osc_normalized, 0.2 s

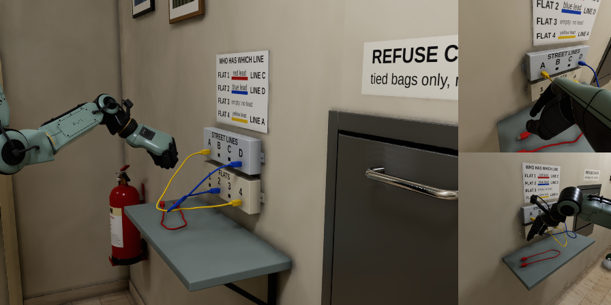R 533 396 152, 30 49 -82, 85 -53 -1, 2, tips 19 40 149, 22 69 151, 8 53 90, -13 48 80. Camera 428 -977 434, 21 96 -18, 98 -22 0

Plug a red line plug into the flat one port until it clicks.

[-0.079, 0.057, -0.260, -0.007, -0.016, 0.305, 1.00, 0.000, 0.008, 0.000, 0.000, 0.000, 0.000, 0.000, 0.000, 0.000, 0.000, 0.000, 0.000]
